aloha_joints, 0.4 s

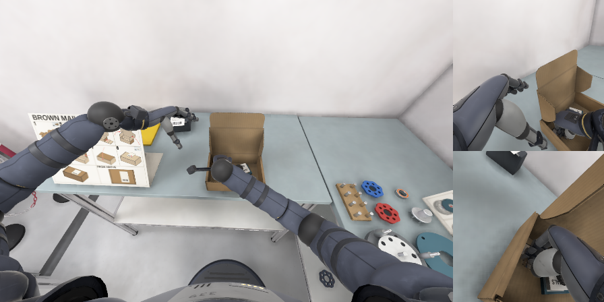R joints 32 6 -58 95 -2 -83 57, 519 48 869, 6 3 -100, 100 5 7, 0, tips 14 44 123, 19 51 126, 4 48 125, -12 51 122, -28 52 110. L joints 50 61 -46 116 78 -46 33, 528 146 1104, 4 -55 -84, -91 33 -26, 96, tips 15 12 123, 21 -104 125, 4 -106 126, -13 -107 121, -28 -104 102. Torso joints 759. Base. Head 1 49. Camera 128 2 1467, 65 2 -76, 2 -100 0
[0.879, 1.057, -0.810, 2.033, 1.358, -0.797, 0.576, 1.00, 0.015, 0.012, 0.123, 0.021, -0.104, 0.125, 0.004, -0.106, 0.126, -0.013, -0.107, 0.121, -0.028, -0.104, 0.102, 0.563, 0.105, -1.017, 1.663, -0.041, -1.446, 0.999, 0.00, 0.014, 0.044, 0.123, 0.019, 0.051, 0.126, 0.004, 0.048, 0.125, -0.012, 0.051, 0.122, -0.028, 0.052, 0.110, 0.759, 0.000, 0.000, 0.000, 0.025, 0.857]

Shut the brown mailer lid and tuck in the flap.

[0.879, 1.057, -0.810, 2.034, 1.358, -0.797, 0.577, 1.00, 0.015, 0.012, 0.123, 0.021, -0.105, 0.125, 0.004, -0.106, 0.126, -0.013, -0.107, 0.121, -0.028, -0.104, 0.102, 0.565, 0.108, -1.009, 1.674, -0.035, -1.454, 0.991, 0.00, 0.015, 0.043, 0.122, 0.021, 0.049, 0.125, 0.004, 0.049, 0.124, -0.013, 0.051, 0.122, -0.028, 0.053, 0.110, 0.759, 0.000, 0.000, 0.000, 0.024, 0.857]
